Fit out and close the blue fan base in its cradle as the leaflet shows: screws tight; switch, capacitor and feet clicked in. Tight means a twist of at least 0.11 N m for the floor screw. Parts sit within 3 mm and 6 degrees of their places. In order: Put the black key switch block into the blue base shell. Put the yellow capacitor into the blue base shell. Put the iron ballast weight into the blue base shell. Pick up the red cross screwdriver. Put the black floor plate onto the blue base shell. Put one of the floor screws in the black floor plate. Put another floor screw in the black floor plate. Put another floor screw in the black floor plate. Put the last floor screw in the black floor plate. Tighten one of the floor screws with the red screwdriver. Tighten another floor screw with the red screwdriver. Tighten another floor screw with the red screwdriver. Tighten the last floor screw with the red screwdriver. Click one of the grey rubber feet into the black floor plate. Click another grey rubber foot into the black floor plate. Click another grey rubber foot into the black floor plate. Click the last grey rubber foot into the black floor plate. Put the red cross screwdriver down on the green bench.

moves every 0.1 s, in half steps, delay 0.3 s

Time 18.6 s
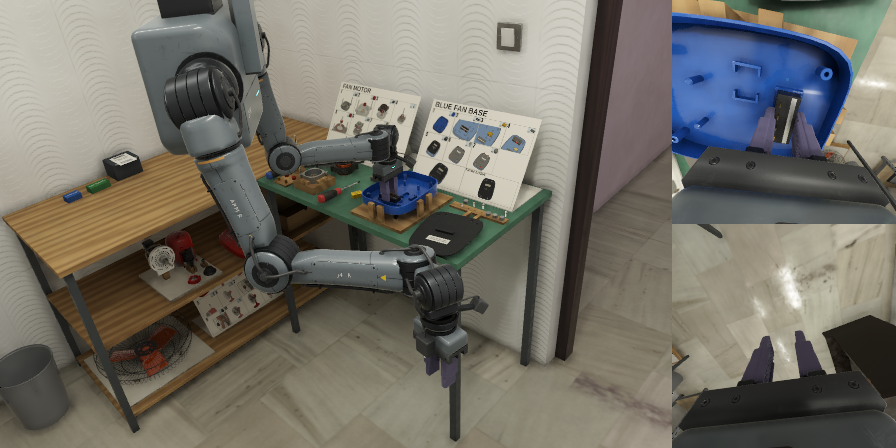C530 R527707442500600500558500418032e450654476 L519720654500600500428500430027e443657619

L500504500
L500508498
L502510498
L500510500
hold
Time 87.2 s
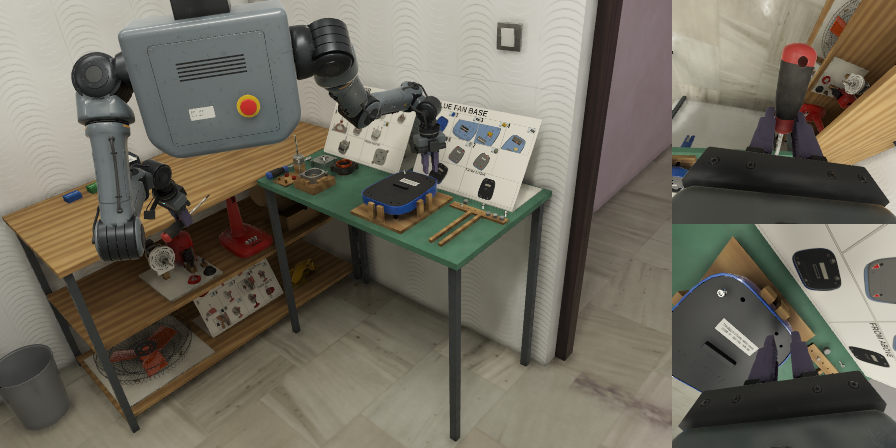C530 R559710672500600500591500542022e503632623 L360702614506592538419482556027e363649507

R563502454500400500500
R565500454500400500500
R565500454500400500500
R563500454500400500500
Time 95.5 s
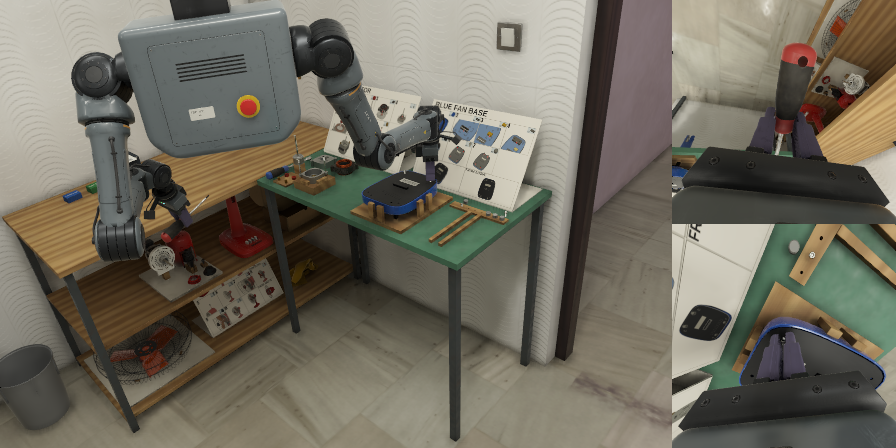C530 R555714669500600500470500405008e507650593 L360702614505592538419482556027e363649507

R500502502500612500500
R500502502500610500500
R500502502502610500500
R500502502502612500500e492490523
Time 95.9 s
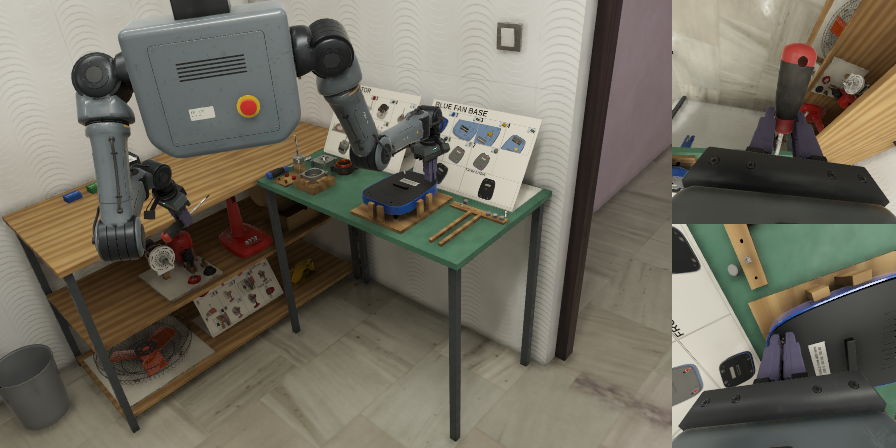C530 R555714669500600500413500450008e505650594 L360702614505592538419482556027e363649507

R500502502500612500500
R500502502500612500500
R500502502500612500500
R500502502500612500500
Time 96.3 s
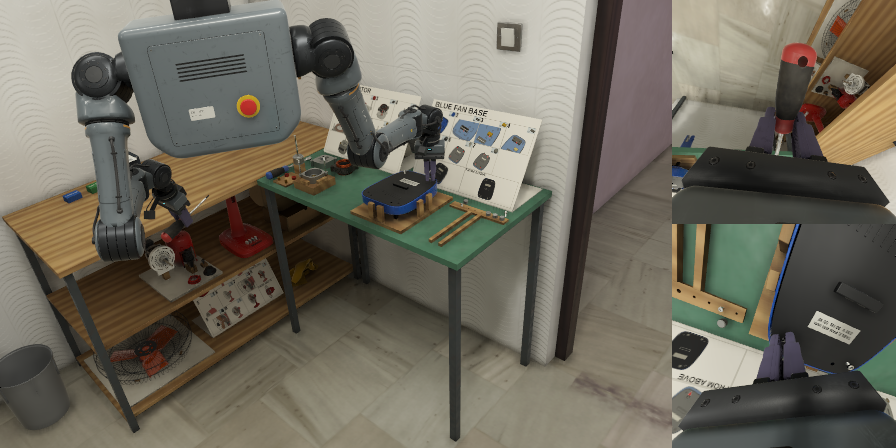C530 R555714669500600500409500541008e503649598 L360701614505592538419482556027e362649507

R500502502500612500500e489478545
R500502502502612500500
R500502502502610500500
R500502502500610500500
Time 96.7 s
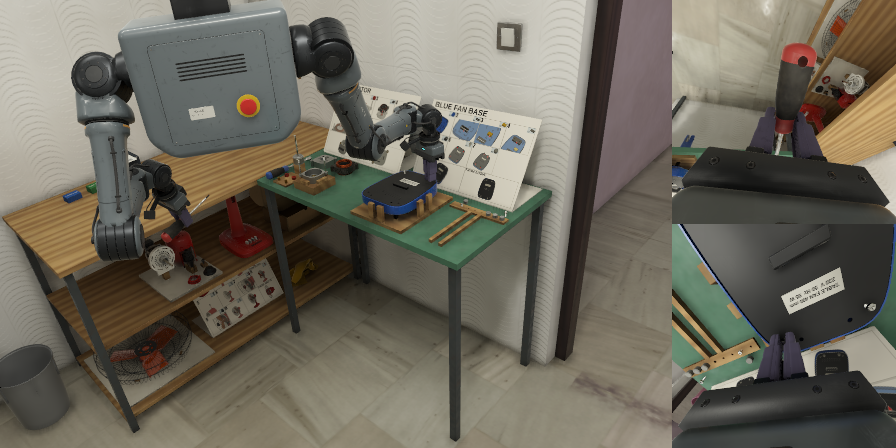C530 R555714669500600500471500596008e502645606 L360702614505592538419482556027e362649507

R500502502500612500500
R500502500500612500500
R500502500500612500500
R500502500500612500500
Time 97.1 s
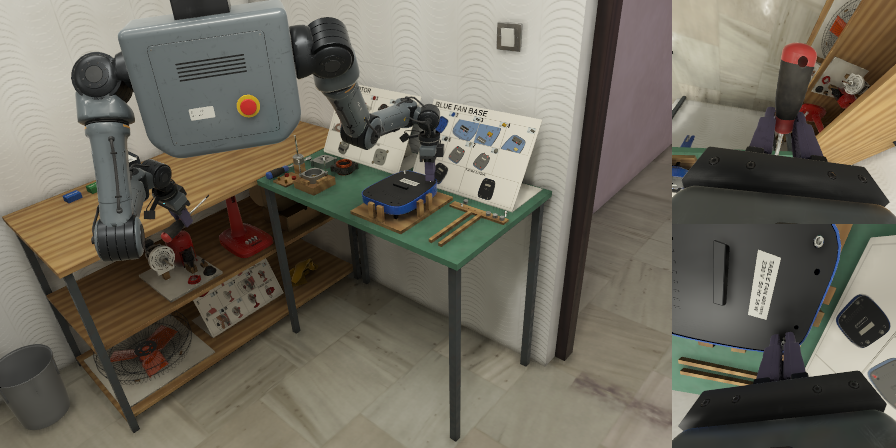C530 R555714669500600500552500585008e499639616 L360702614505592538419482556027e362649507

R500502500500610500500
R500502500500610500500
R500502500500612500500
R500502500500612500500
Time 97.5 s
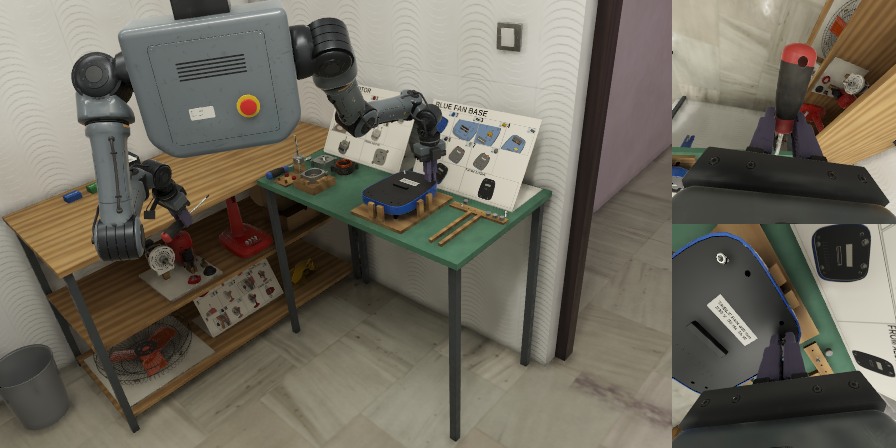C530 R555714669500600500596500527008e498634622 L360702614505592538419482556027e362649507

R500502500500606500500e494484516
R500502500500586500500
R500502500500562500500
R500500500500534500500
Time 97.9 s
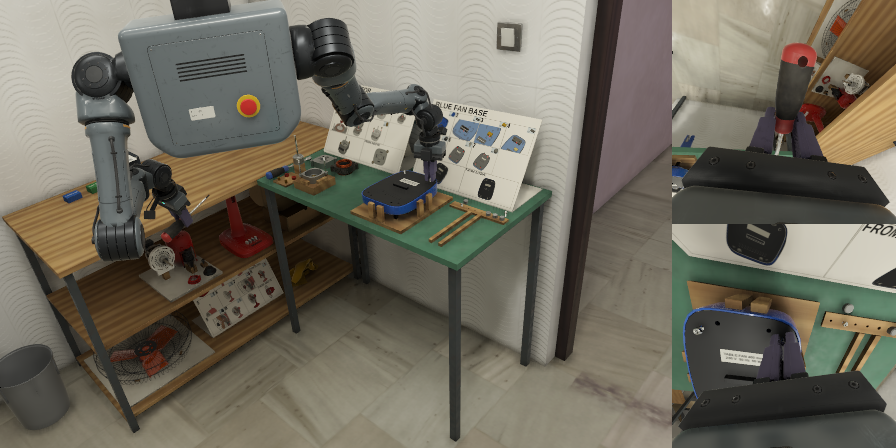C530 R555714669500600500578500438008e496627628 L360702614506592538419482556027e363649507

hold
hold
R500500500500500500514
R500500500500500500508
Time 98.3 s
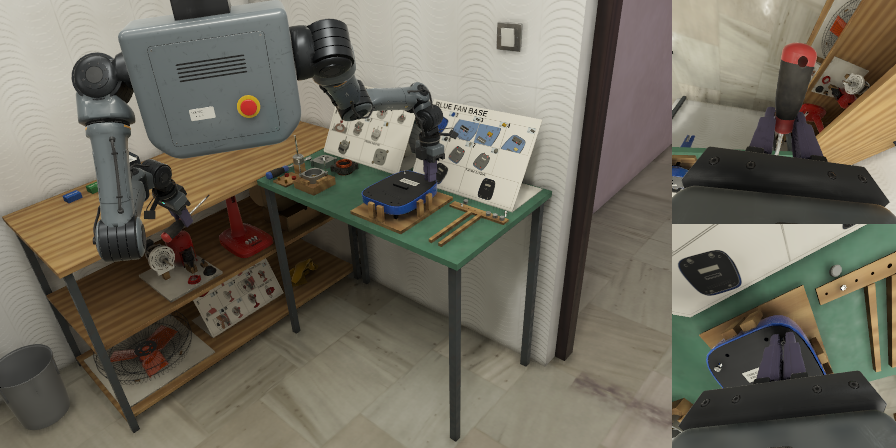C530 R555714669500600500548500413008e496626629 L360702614506592538419482556027e363650507

hold
hold
hold
hold
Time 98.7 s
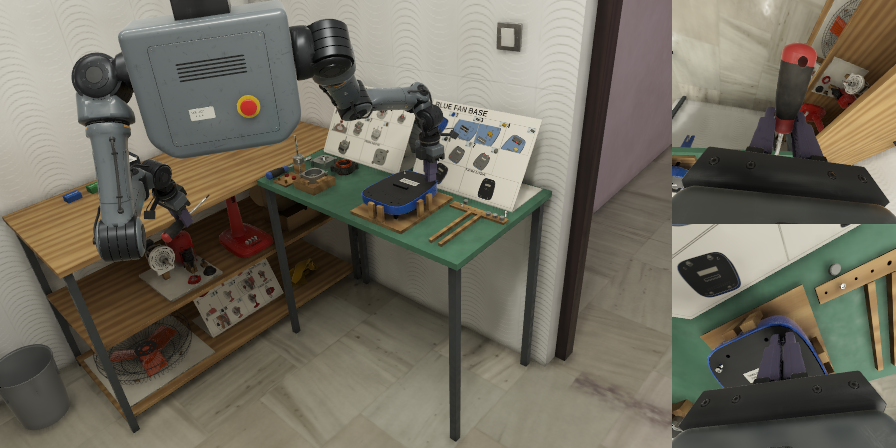C530 R555714669500600500548500412008e496626629 L360702614506592538419482556027e363650507

hold
R500490502
R498480502
R498476502
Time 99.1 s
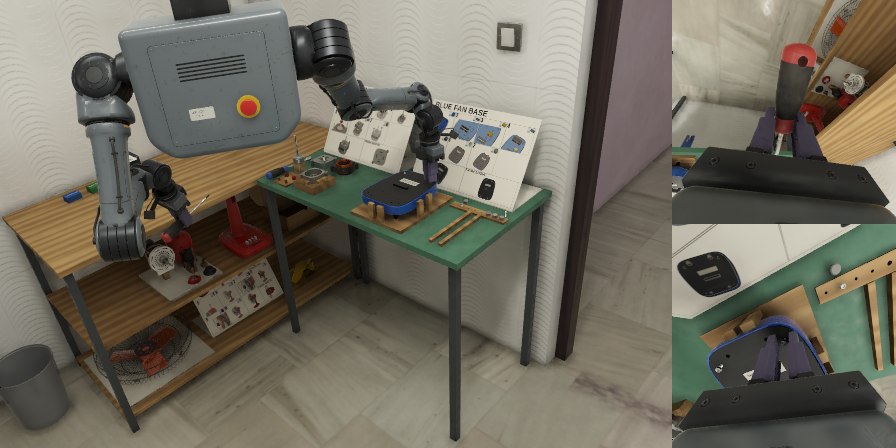C530 R555714669500600500548500413016e496626629 L360702614506592538419482556027e363650507

R502482498500496500506
R507490495500474500500
R513498489500448500500
R519500486500422500500
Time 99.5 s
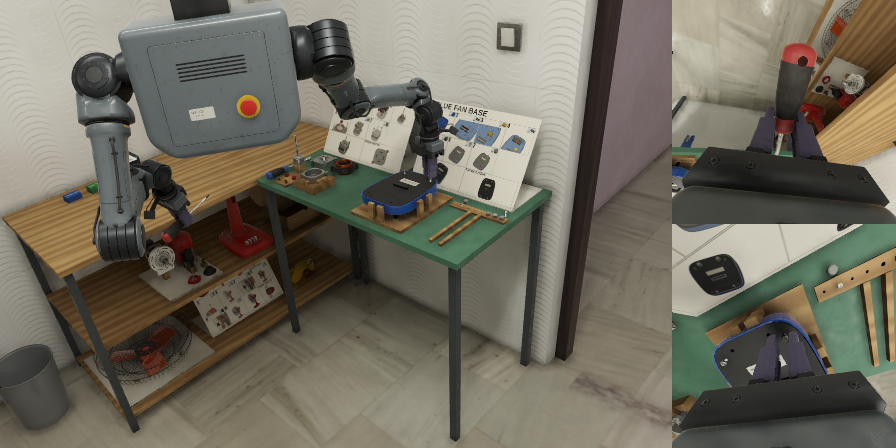C530 R555710669500600500550500413016e495625630 L360702614506592538419482556027e363650507

R524500484500406500500
R524500482500398498500e521526472
R524502480500396500500e521528468
R524502480500396500500
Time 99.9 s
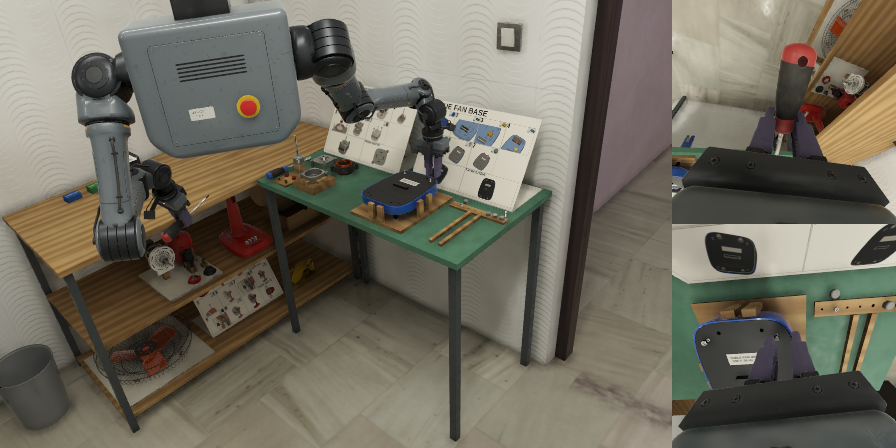C530 R558710667500600500582500443022e497627628 L360702614506592538419482556027e363650507

R526500482502396500500
R526500482502396500500
R524500480500396500500
R526500482500396500500e529532451
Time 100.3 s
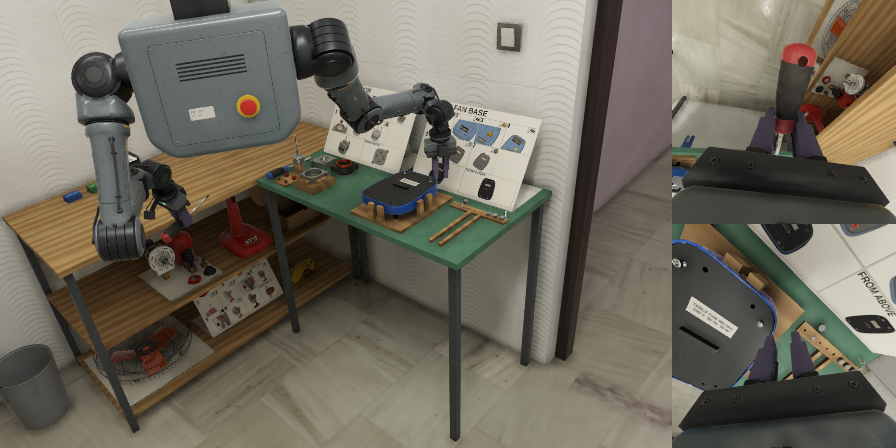C530 R564710662500600500596500528022e503634621 L360702614506592538419482556027e363649507

R526500482502398500500e531544427
R524502478500396500500e525542426
R522502480500396500500
R524500484502396500500
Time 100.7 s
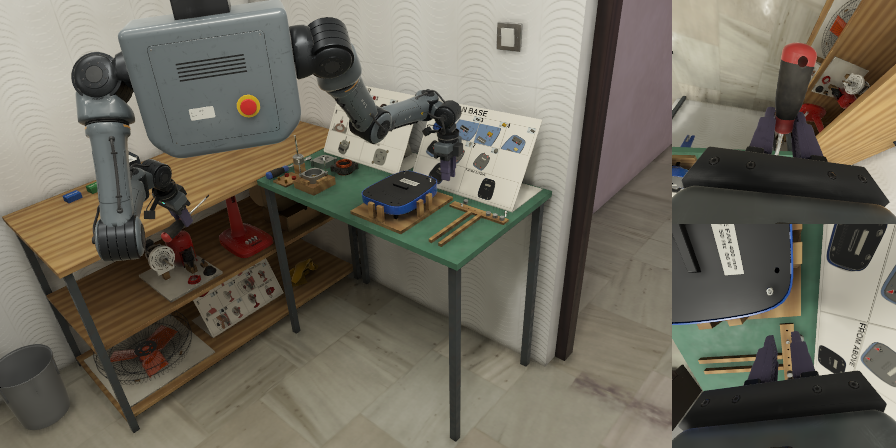C530 R569709659500600500556500583022e507638614 L360702615506592538419482556026e363649507

R524504484502396500500
R524520480500398500500
R522536482500408500500
R513554489500442500500
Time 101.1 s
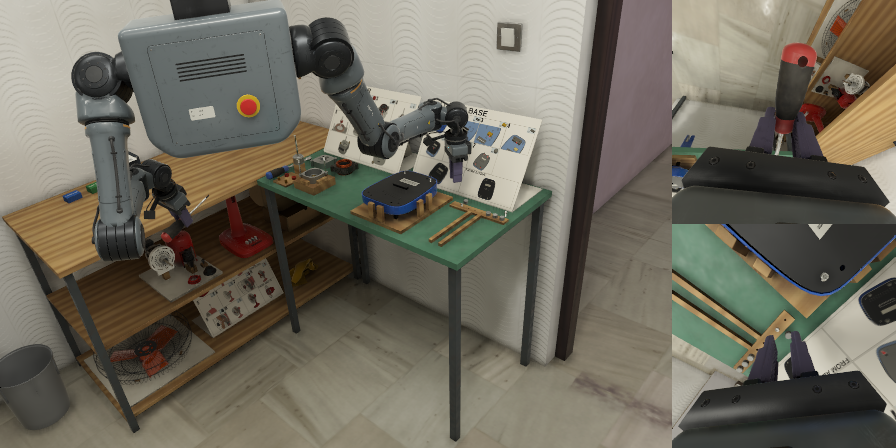C530 R575710654500600500470500595022e512646599 L360702614506592538419482556026e363649507

R504564496502478500500
R500556502
R500538502
R502518500
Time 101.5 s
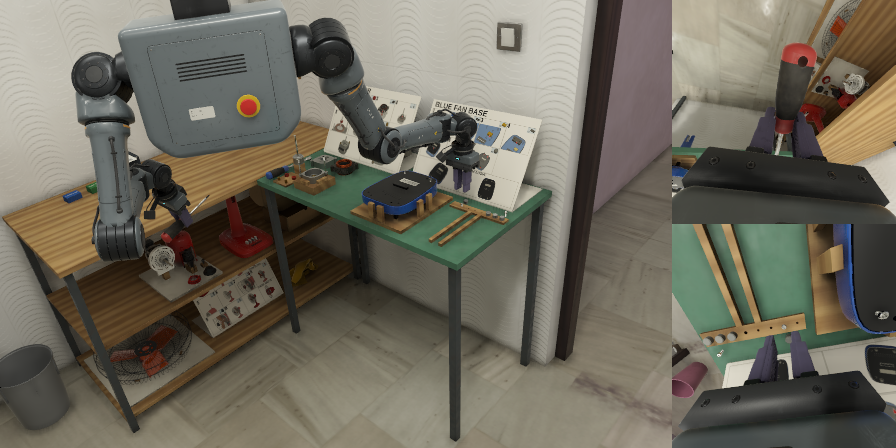C530 R578721651499600500431500572022e512646598 L360702614505592538419482556026e363649507

hold
hold
hold
hold
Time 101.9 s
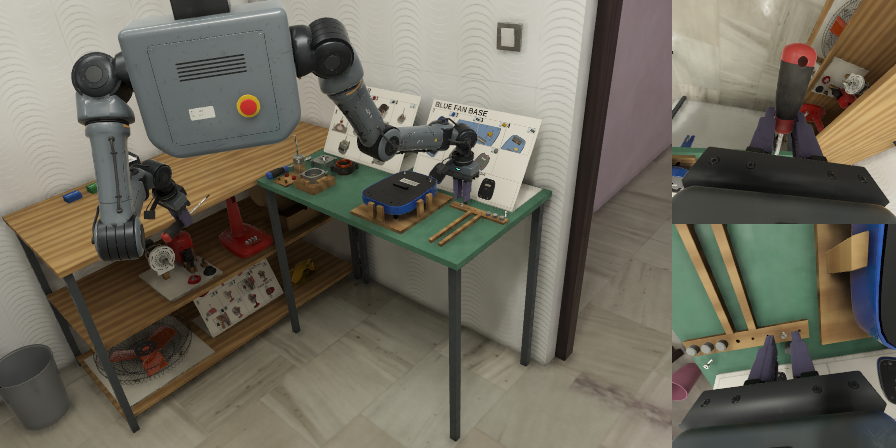C530 R578726652499600500431499572022e512646600 L360702614506592538419482556026e363649507

hold
hold
R498512500
R498522500498500498500
R498524500
R500520500
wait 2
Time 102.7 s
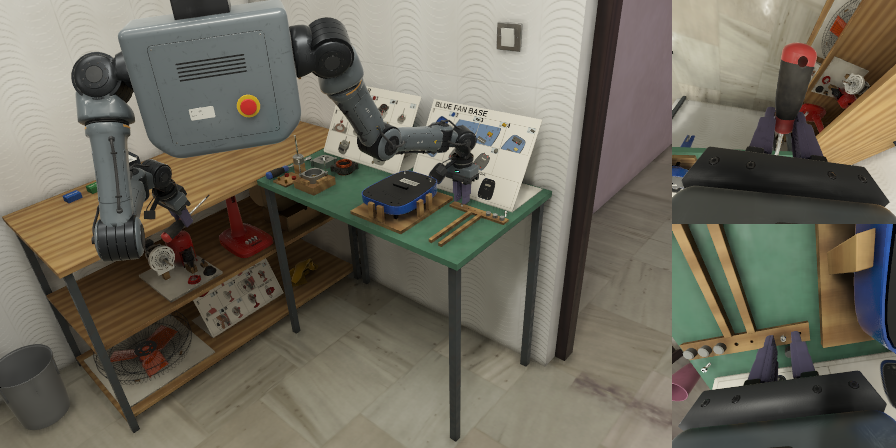C530 R578729652500600500431500572022e512645601 L360702614506592538419482556026e363649507

hold
R498502500500498500478
hold
R500500500500500500500
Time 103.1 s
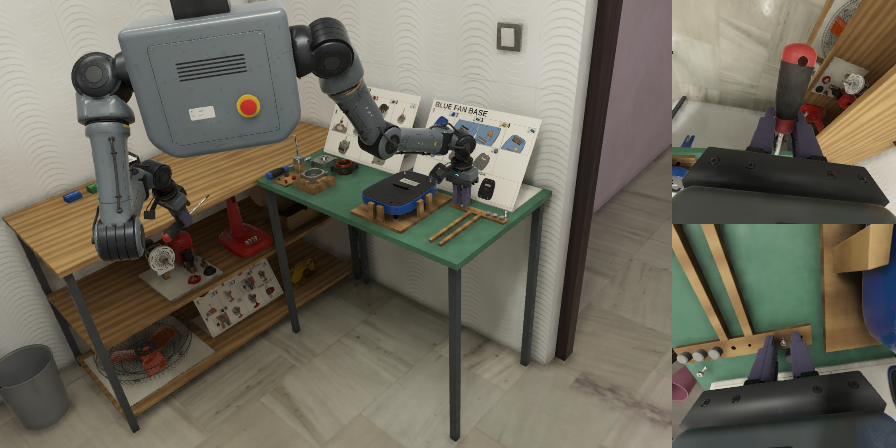C530 R578731652500600500431500572022e512645601 L360702614506592538419482556026e363649507

hold
hold
hold
hold
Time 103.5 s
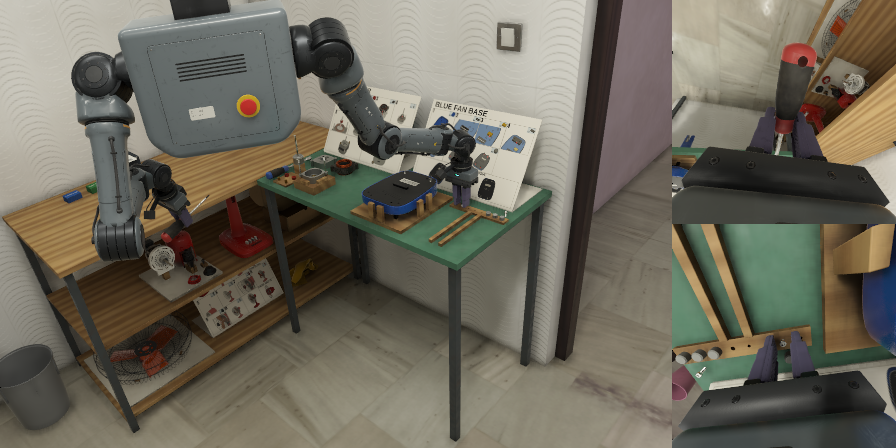C530 R578731652500600500430500572011e512645601 L360702614506592538419482556026e363649507

hold
R500474498
R500446498
R502422500
R498410502500494502500
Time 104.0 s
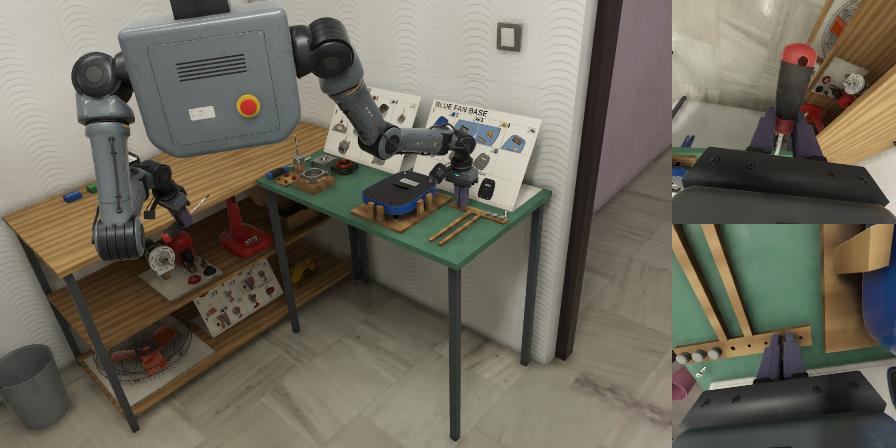C530 R578731651500600500431500572008e512646600 L360702614506592538419482556026e363649507

R480412504500470502500
R457428504500442502500
R437458506500418502500
R429482507498404502500
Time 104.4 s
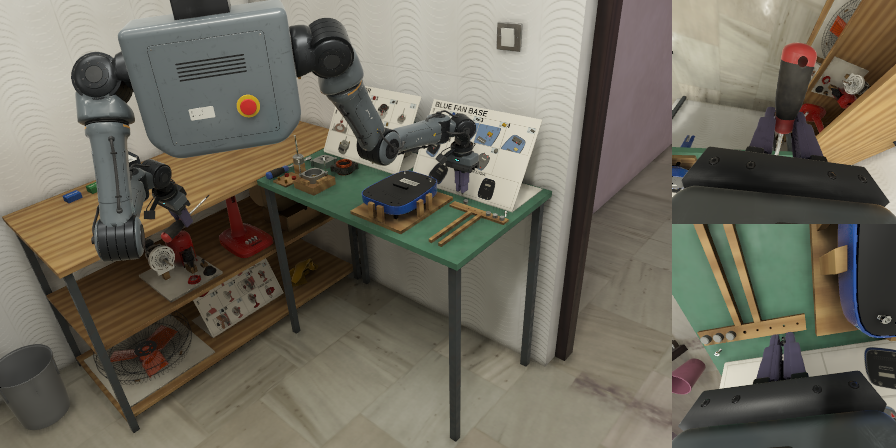C530 R577713652501600500427500569008e511649593 L360702614506592538419482556026e363649507

R429496507498400500500
R431500507500400500500
R429502509500398502500
R429500509500400502500
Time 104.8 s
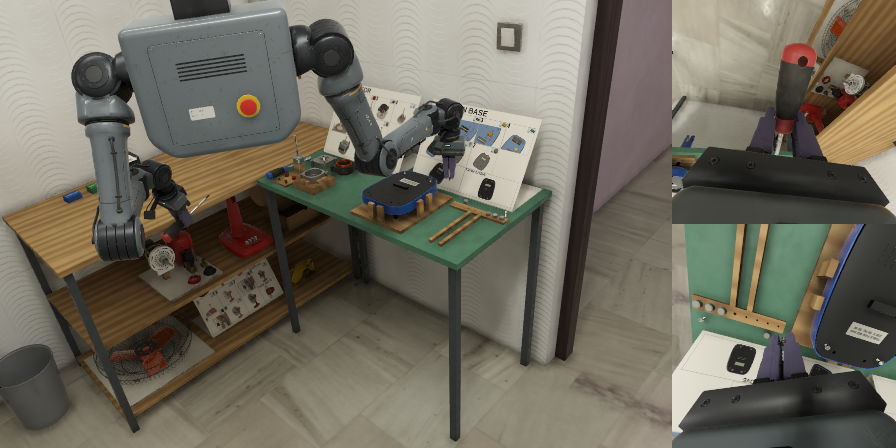C530 R564705653500600499401501512008e506653584 L360702614505592538419482556026e363649507

R431500509500400502500
R431500507500400502500
R431500507500400502500
R431500507500402502500
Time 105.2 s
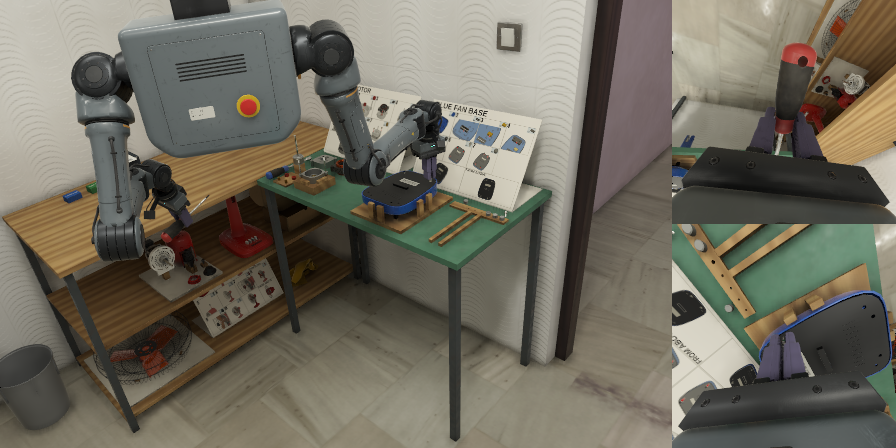C530 R548705655501600499420500440008e498656579 L360702614505592538419482556026e362649507

R431500507500402500500e471504487
R431500509502400500500e473504487
R431502509500400502500
R431502507500402502500
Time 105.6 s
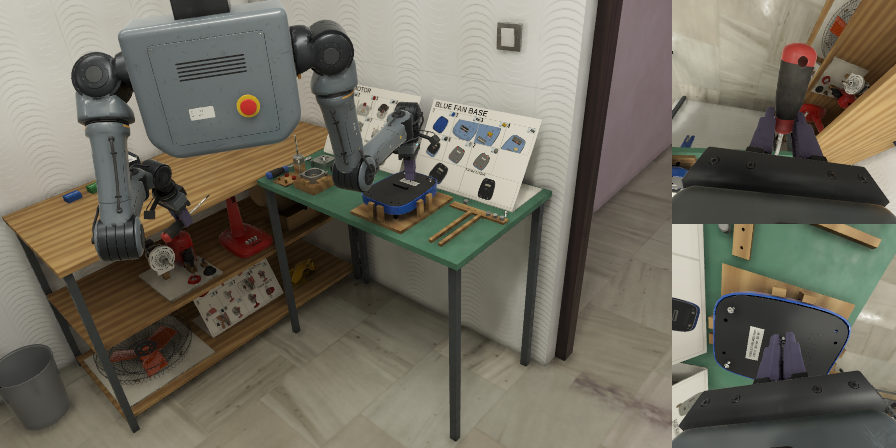C530 R533705656500600499484499401008e491657576 L360702614505592538419482556026e362649507

R431500507500400502500
R431500507500400500500
R435500510500408500500
R443500508500418502500
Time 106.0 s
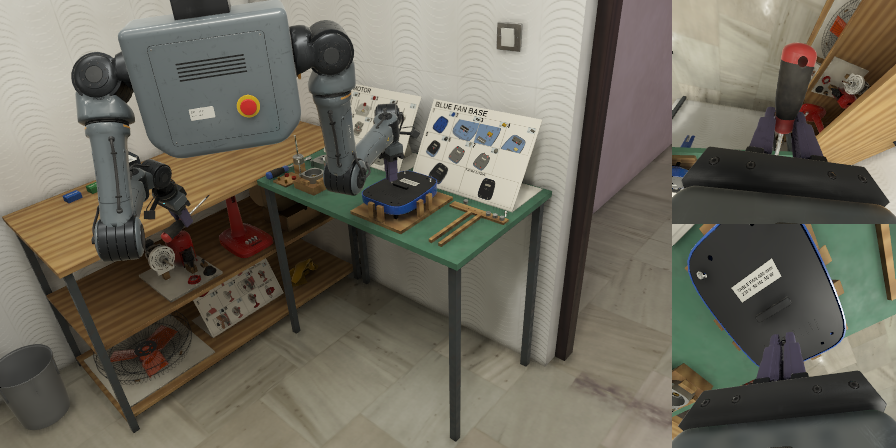C530 R520705658500600500549500413008e486657576 L360702614506592538419482556026e363649507

R457506506500438502500
R474510503500460500500
R488508501500482500500
hold
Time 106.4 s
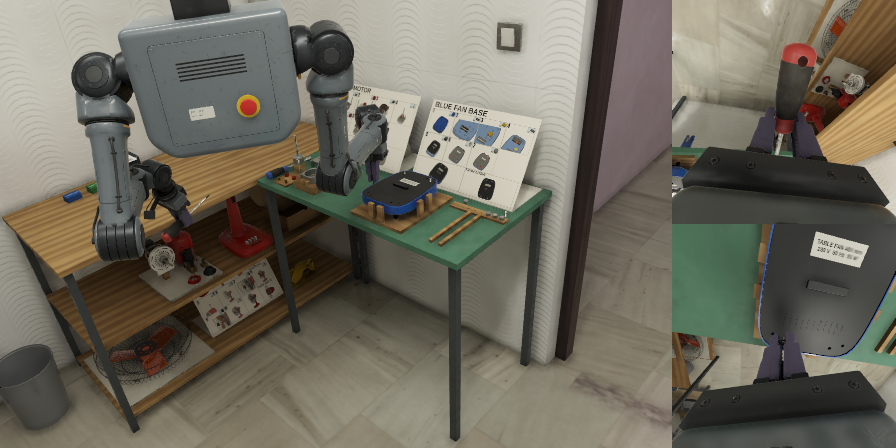C530 R504705660500600500596500471008e480657577 L360702614505592538419482556026e363649507

R500500500500500502500
hold
R500500500500500500500
hold
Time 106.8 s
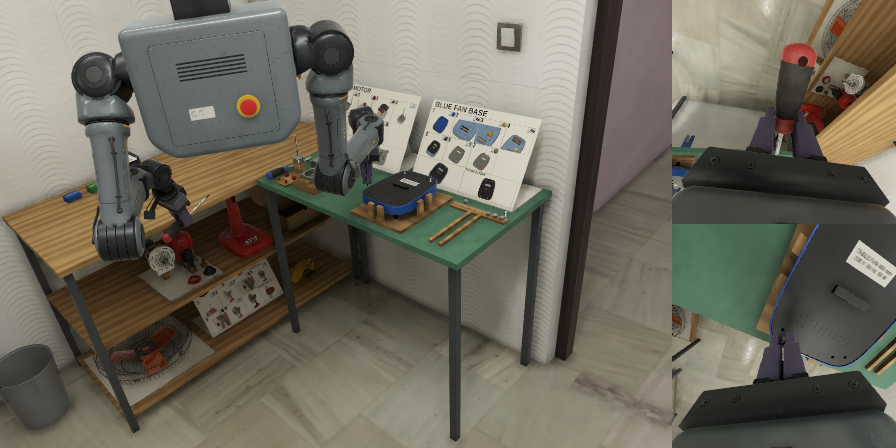C530 R502706660500600500599500483008e480657577 L360702614506592538419482556026e363649507

hold
hold
hold
R498514502
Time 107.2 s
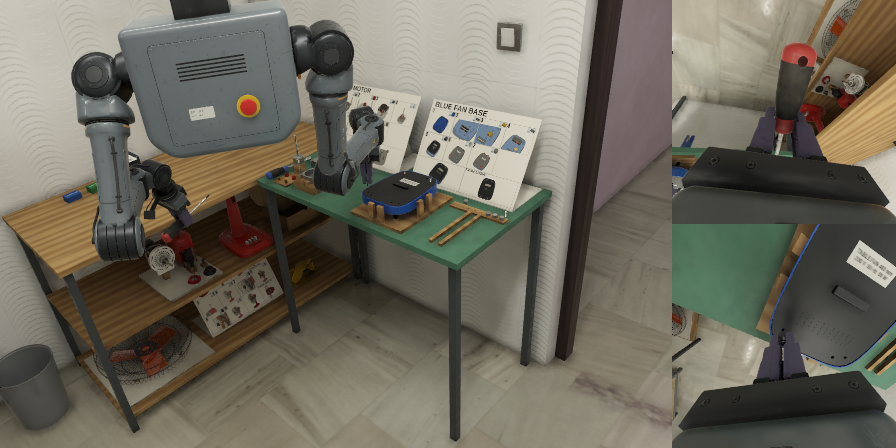C530 R502706660500600500599500484008e480657577 L360702614506592538419482556026e363649507

R498528502
R500528500
R502522502
R500518502
R500514500
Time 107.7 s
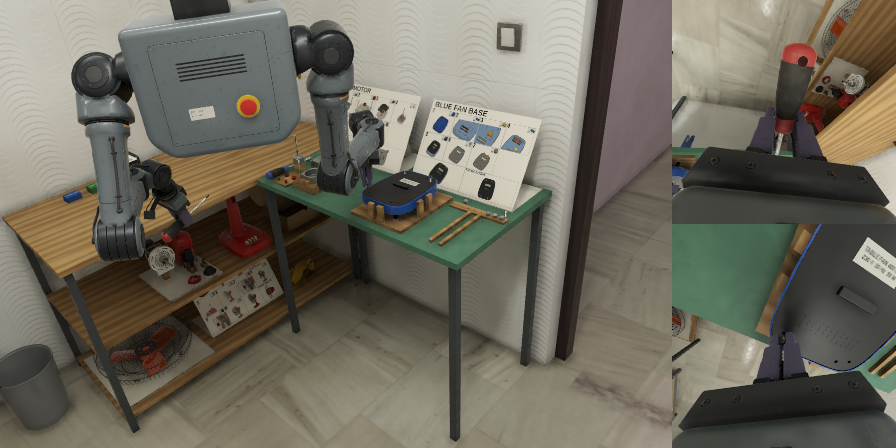C530 R502711660500600500599500484008e483657576 L360702614506592538419482556026e363649507

hold
R500502500
hold
hold
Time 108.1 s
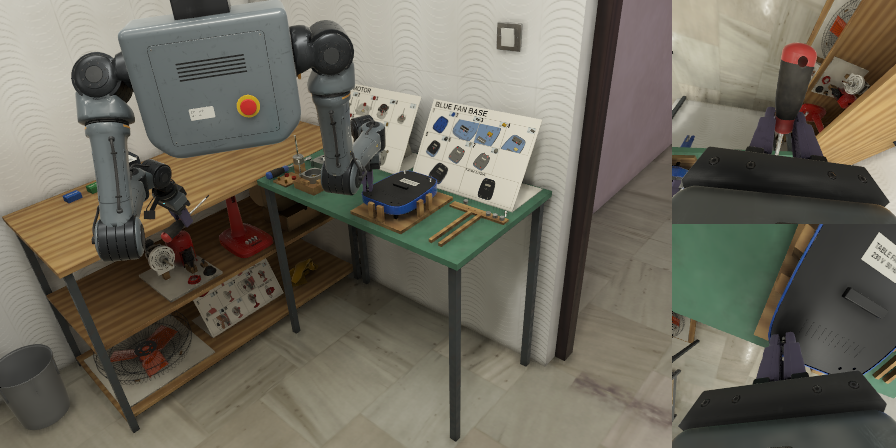C530 R502714660500600500599500484008e485657576 L360702614506592538419482556026e363649507

R500502500500524500500
R500502500500550500500
R500502500500578500500
R500502500500602500500
R500502500500610500500
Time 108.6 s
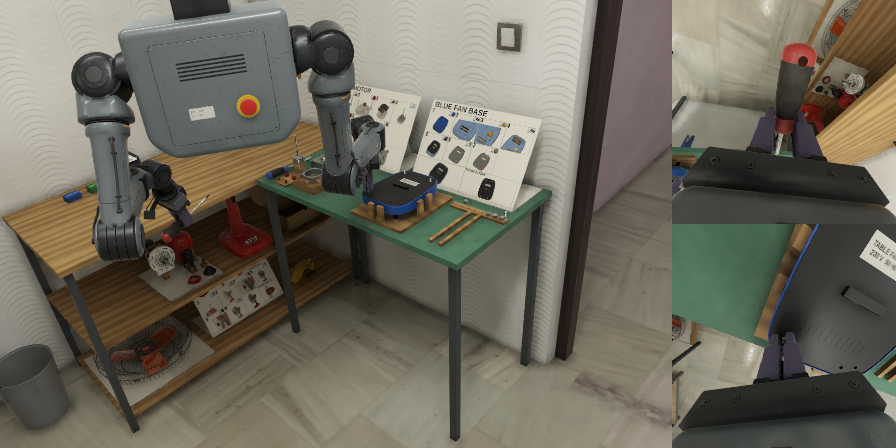C530 R502714660500600500596500471008e485658575 L360702614506592538419482556026e363649507

R500502500500612500500
R500502502500612500500
R500502502500614500500
R500502502500614500500
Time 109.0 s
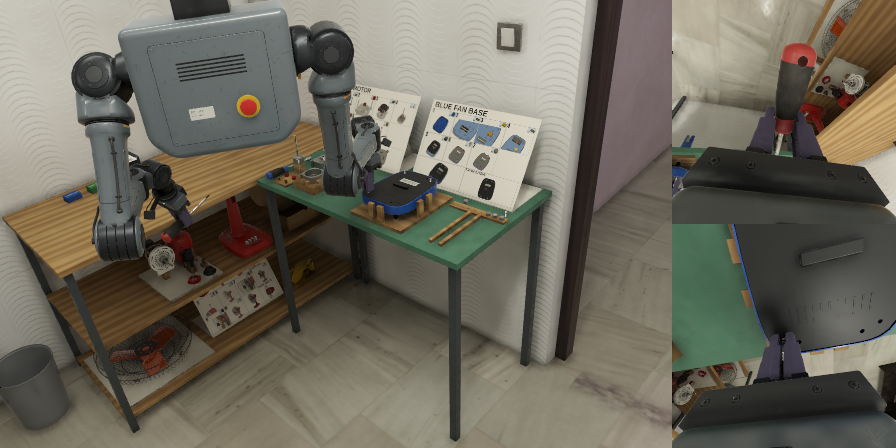C530 R502714660500600500551500414008e486658572 L360702614506592538419482556026e363649507

R500502502500612500500
R500502502500612500500
R500502502500612500500
R500502502500612500500
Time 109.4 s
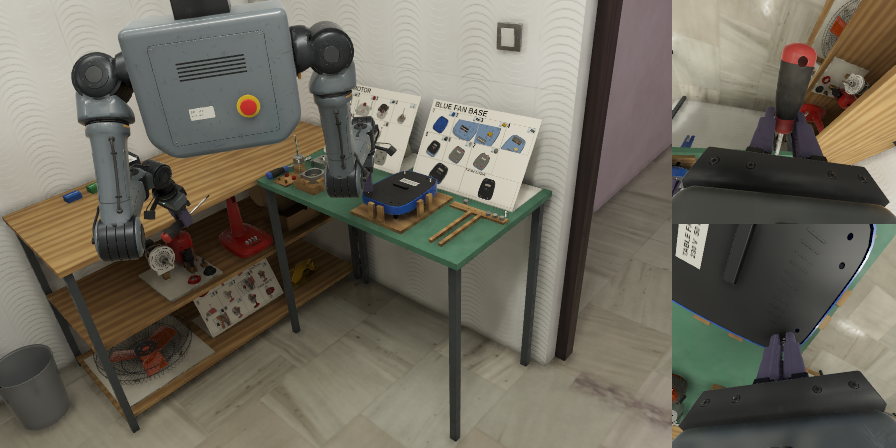C530 R502714660500600500469500405008e487658571 L360702614506592538419482556026e363649507

R500502502500614500500
R500502502500614500500e512498519
R500502502500612500500
R500502504500612500500
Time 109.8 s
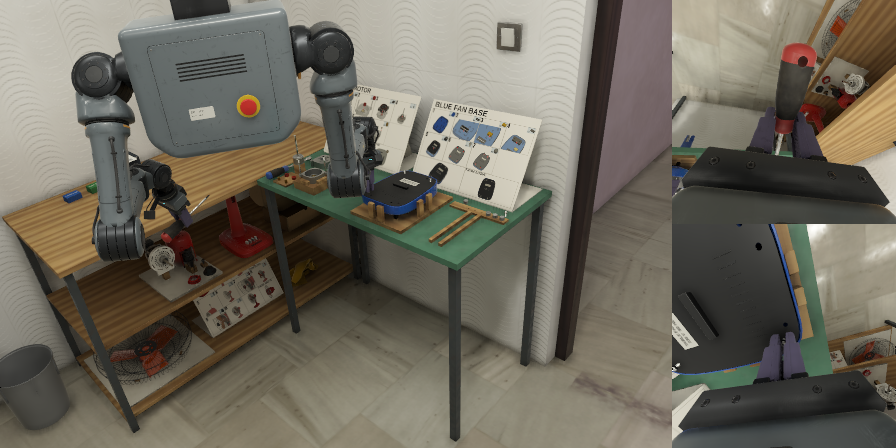C530 R502714660500600500413500450008e488658571 L360702614506592538419482556026e363649507

R500502504500612500500
R500502502500612500500
R500502502500614500500
R500502502500614500500
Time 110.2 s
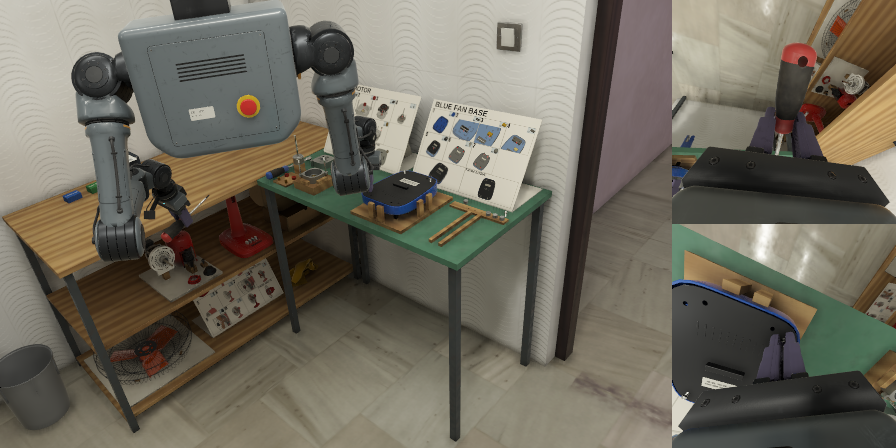C530 R502714660500600500409500542008e491657576 L360702614506592538419482556026e363649507

R500502502500612500500e499496514
R500502502500612498500e498498504
R500502502500612498500e496500500
R502502502500612500500e496502500
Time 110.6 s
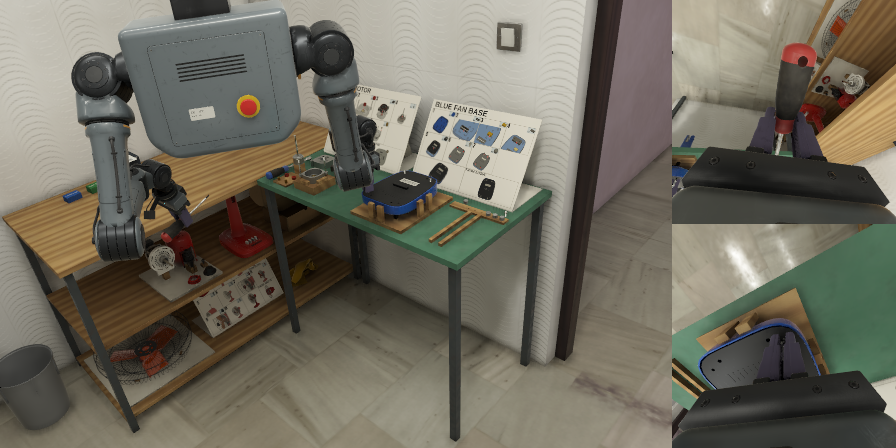C530 R502714660500600500471500596008e492656581 L360702614505592538419482556026e363649507

R500502502502614500500e496502500
R500502502502614500500e496500500
R500502502500612500500e496500502
R500502502500612500500e496498500
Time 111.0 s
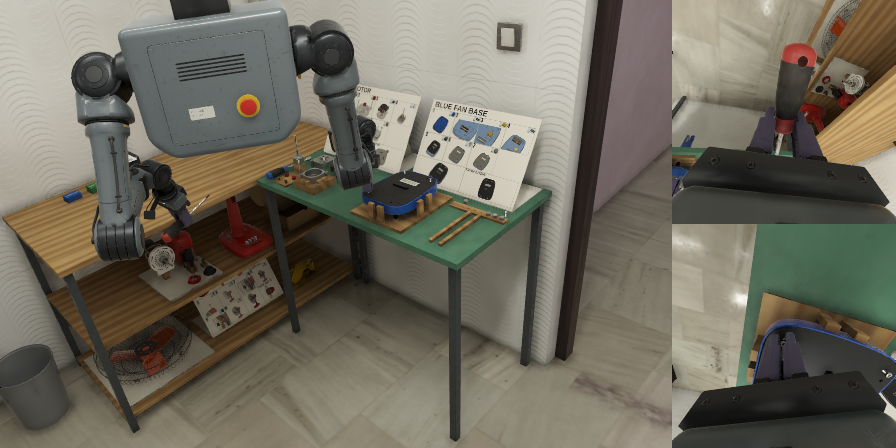C530 R502714660500600500543500590008e492656581 L360702614506592538419482556026e362649507

R500502500500612500500e496500500
R500502500500612500500e498500502
R500502500500610500500e498500502
R500502502500590500500
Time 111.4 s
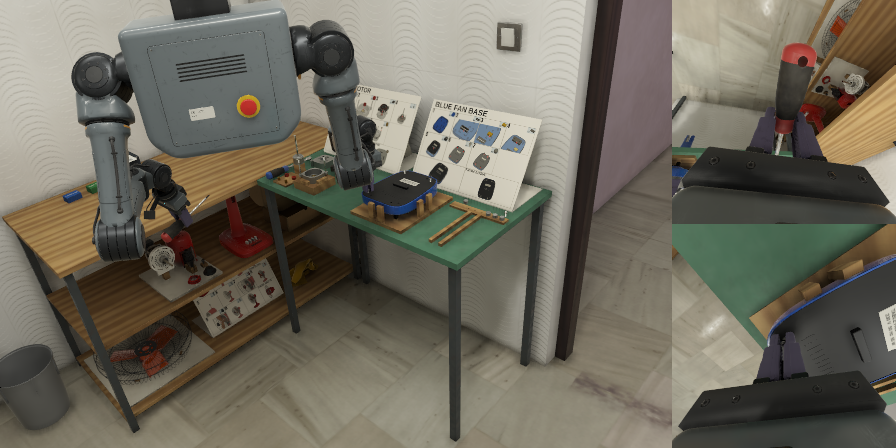C530 R502714660500600500599500517008e492656581 L360702614506592538419482556026e363649507

R500502502500564500500e499498508
R500502502500534500500
hold
hold
